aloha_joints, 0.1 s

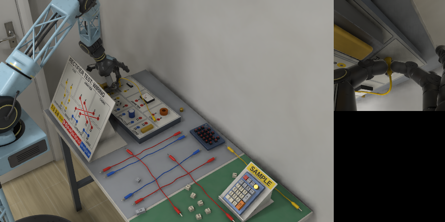R joints -9 54 26 105 -83 39 55, 724 261 52, 36 -18 -91, 72 68 15, 3, tips 0 -15 157, 30 95 176, 0 12 162, -30 94 177. Torso joints 580. Base. Camera -204 -1207 1358, 49 58 -65, 76 -64 1
[-0.153, 0.945, 0.460, 1.829, -1.452, 0.681, 0.956, 0.02, 0.000, -0.015, 0.157, 0.030, 0.095, 0.176, 0.000, 0.012, 0.162, -0.030, 0.094, 0.177, 0.580, 0.000, 0.000, 0.000]

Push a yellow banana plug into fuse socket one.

[-0.154, 0.958, 0.455, 1.824, -1.457, 0.676, 0.958, 0.00, 0.000, 0.005, 0.145, 0.030, 0.095, 0.176, 0.000, -0.021, 0.136, -0.030, 0.094, 0.177, 0.579, 0.000, 0.000, 0.000]
